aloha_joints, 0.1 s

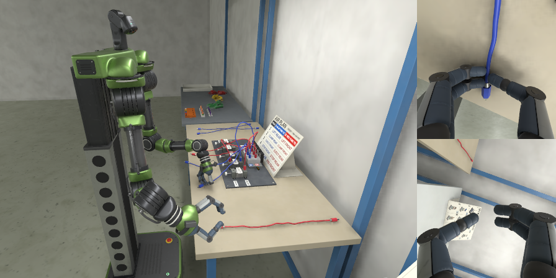R joints 75 13 115 40 -101 -80, 403 -612 281, 97 18 -16, 8 42 91, 24, tips 0 -21 130, 12 20 130, -12 20 131. L joints -32 -4 107 21 -70 153, 405 -30 2, -7 -1 -100, 52 -85 -3, 3, tips 0 11 130, 12 -9 132, -12 -9 131. Torso joints 661. Base. Camera 289 -1182 804, 11 91 -40, 99 -12 0
[-0.551, -0.064, 1.862, 0.358, -1.222, 2.675, 0.02, 0.000, 0.011, 0.130, 0.012, -0.009, 0.132, -0.012, -0.009, 0.131, 1.301, 0.223, 1.999, 0.702, -1.754, -1.399, 0.19, 0.000, -0.021, 0.130, 0.012, 0.020, 0.130, -0.012, 0.020, 0.131, 0.661, 0.000, 0.000, 0.000]

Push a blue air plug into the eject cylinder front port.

[-0.551, -0.065, 1.858, 0.358, -1.222, 2.674, 0.00, 0.000, 0.011, 0.129, 0.012, -0.004, 0.130, -0.012, -0.010, 0.130, 1.301, 0.224, 2.000, 0.702, -1.755, -1.398, 0.19, 0.000, -0.022, 0.129, 0.012, 0.020, 0.130, -0.012, 0.020, 0.130, 0.660, 0.000, 0.000, 0.000]
